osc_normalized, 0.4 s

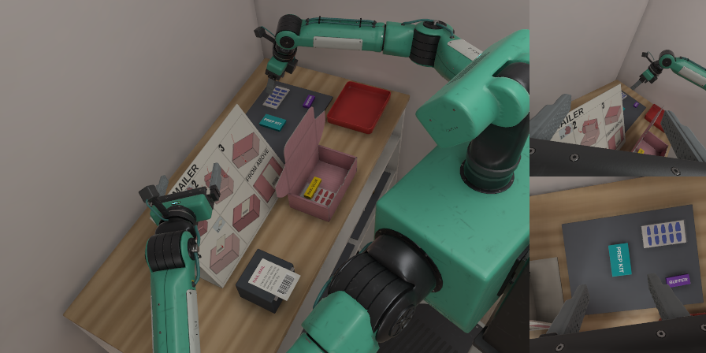R 803 -174 211, 30 12 -95, 35 -94 -1, 71. L 519 299 446, 71 -67 -21, -64 -75 18, 110. Base. Camera -123 524 1232, 52 -33 -79, -67 -73 -14

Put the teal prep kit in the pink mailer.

[0.023, 0.005, -0.571, 0.000, 0.000, 0.000, -0.29, 0.000, 0.000, 0.000, 0.000, 0.000, 0.000, -1.00, 0.000, 0.000, 0.000]
